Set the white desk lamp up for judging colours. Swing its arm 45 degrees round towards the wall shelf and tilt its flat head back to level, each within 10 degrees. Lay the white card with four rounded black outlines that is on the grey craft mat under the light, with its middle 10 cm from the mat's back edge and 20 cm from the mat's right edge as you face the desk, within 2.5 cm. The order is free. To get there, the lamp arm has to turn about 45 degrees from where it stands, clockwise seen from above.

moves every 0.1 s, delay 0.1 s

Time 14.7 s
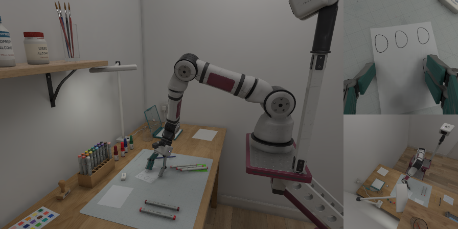C517 R478657504464588469426493567076e517523488

R493499518
R496499510
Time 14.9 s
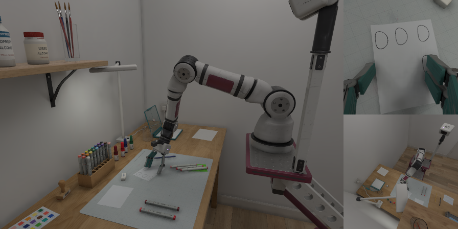C517 R476657509464588469426493567076e516525490

R499499503
hold
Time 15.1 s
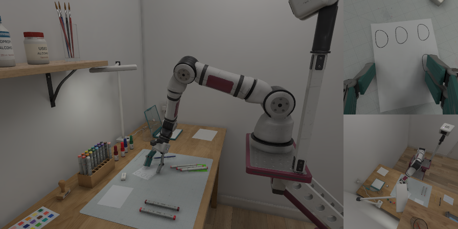C517 R475657511464588469426493567076e517526491

hold
R499499504
R496499510
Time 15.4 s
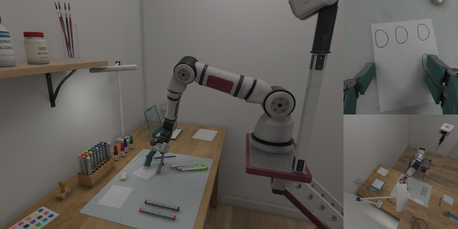C517 R475657511463588469426493567076e517526492

R494499516
R493499519
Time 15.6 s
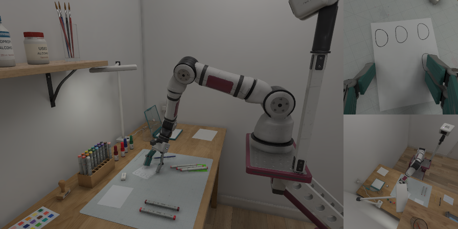C517 R474657513463588469426493567076e517527493

R492499520
R491499519
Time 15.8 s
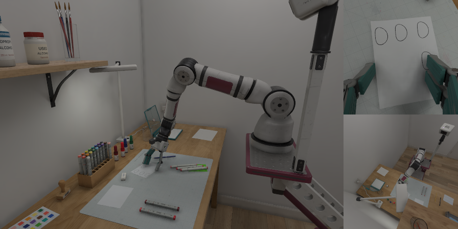C517 R473657517464588469426493567076e517528494

R493499516
R496499513
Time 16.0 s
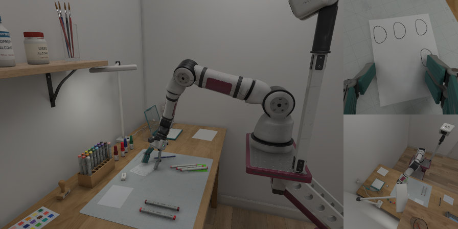C517 R470657521464588469426493567077e517530496

R498499507
hold
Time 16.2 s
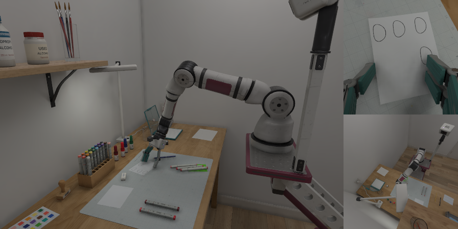C517 R469657524464588469426493567076e517532498

hold
hold
hold
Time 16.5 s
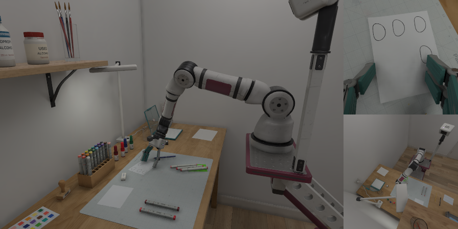C517 R469657525463588469426493567076e517532498

R502487499
R505474498500500500514
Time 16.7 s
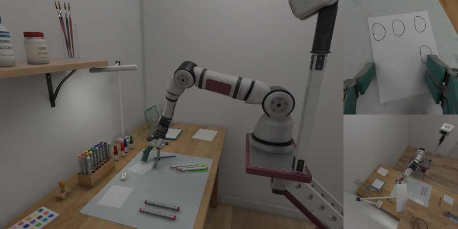C517 R469657525464588469426493567076e517532498

R512462495e507467489
R520457490500500500532e511460486
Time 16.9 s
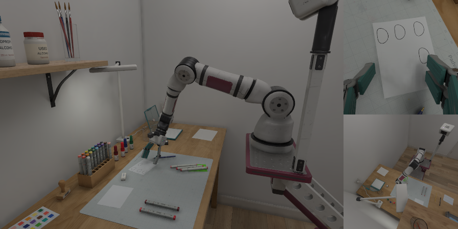C517 R471650524463588469426493567083e518527497

R528457487e515457487
R533462486500499500518
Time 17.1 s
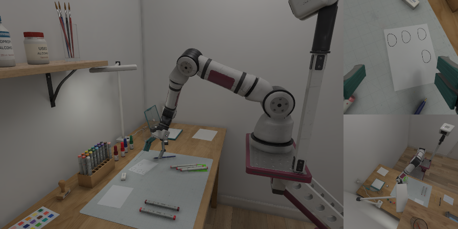C517 R476641522463588469426492567109e520518494

R530472487
R524480490
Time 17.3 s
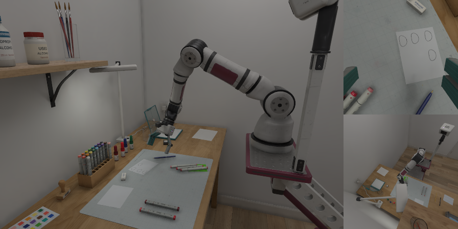C517 R483633519463588469426492567120e524509492

R514489494499500499500
hold
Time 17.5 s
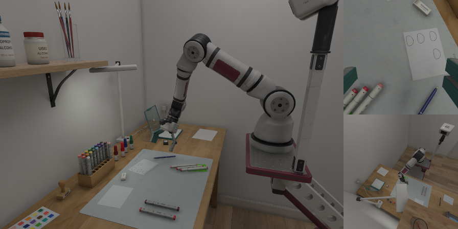C517 R487630517463588469426492567120e527503490

hold
hold
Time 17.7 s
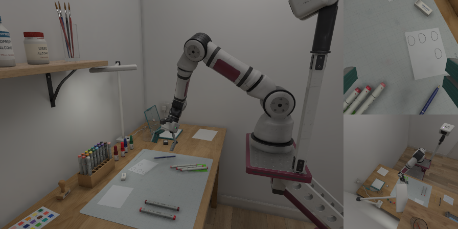C517 R487630517463588469426493567120e528502490

hold
hold
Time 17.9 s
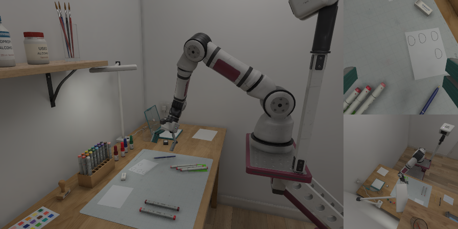C517 R487630517464588469426493567120e528503490

hold
hold
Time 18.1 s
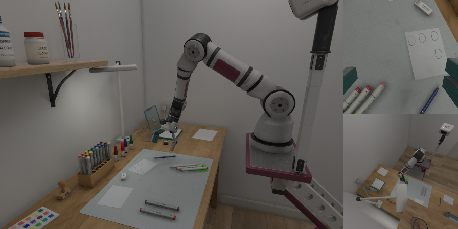C517 R487630517464588469426493567120e528503490

hold
hold
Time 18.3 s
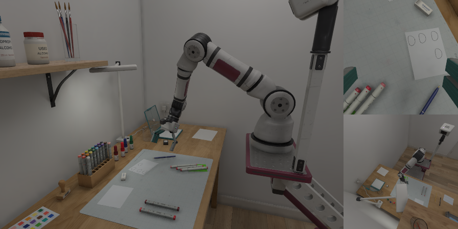C517 R487630517464588469426493567120e528503490

hold
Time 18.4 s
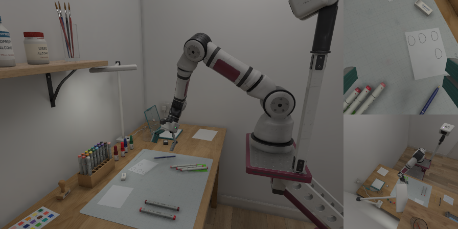C517 R487630517464588469426493567120e528503490

hold
hold
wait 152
done
